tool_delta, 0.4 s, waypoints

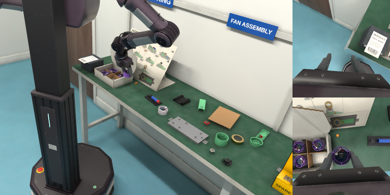R -46 713 1393, 27 93 25, 69 0 -73, 53. L -508 660 1622, 15 92 35, 92 0 -40, 61. Base. Camera 829, 5 53 84, 100 -9 0

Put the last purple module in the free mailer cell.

R468389512500500499490 L500499500 B500500500
